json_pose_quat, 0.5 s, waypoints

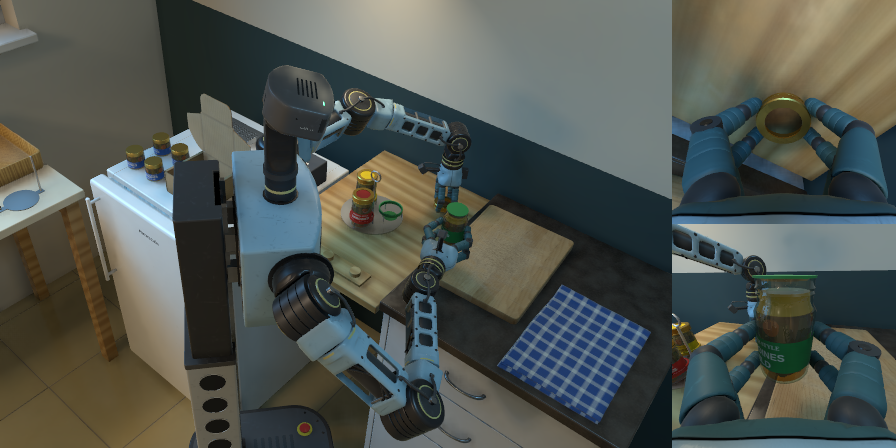R 482 121 163, 59 81 0, 81 -59 0, 49, tips 20 -32 130, 19 34 131, -19 33 131, -19 -32 131. L 576 407 23, 0 0 -100, 23 97 0, 42, tips 19 28 130, 19 -30 131, -19 -30 131, -19 29 131. Base. Camera -49 -981 1158, 16 75 -64, 98 -17 5
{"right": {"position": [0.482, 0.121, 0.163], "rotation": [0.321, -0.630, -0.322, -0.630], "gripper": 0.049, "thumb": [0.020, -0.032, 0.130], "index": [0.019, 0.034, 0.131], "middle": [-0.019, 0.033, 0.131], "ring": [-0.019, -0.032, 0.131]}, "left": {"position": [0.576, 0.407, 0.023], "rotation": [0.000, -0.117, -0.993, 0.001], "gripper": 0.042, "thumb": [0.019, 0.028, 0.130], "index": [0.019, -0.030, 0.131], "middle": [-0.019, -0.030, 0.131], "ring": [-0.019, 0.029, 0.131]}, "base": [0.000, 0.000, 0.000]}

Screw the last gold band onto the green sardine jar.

{"right": {"position": [0.482, 0.121, 0.164], "rotation": [0.321, -0.630, -0.321, -0.630], "gripper": 0.034, "thumb": [0.019, 0.008, 0.111], "index": [0.017, -0.023, 0.095], "middle": [-0.021, -0.024, 0.095], "ring": [-0.021, 0.024, 0.096]}, "left": {"position": [0.569, 0.388, 0.146], "rotation": [0.001, -0.008, -1.000, -0.001], "gripper": 0.028, "thumb": [0.019, 0.017, 0.127], "index": [0.019, -0.011, 0.126], "middle": [-0.019, -0.010, 0.126], "ring": [-0.019, 0.011, 0.126]}}
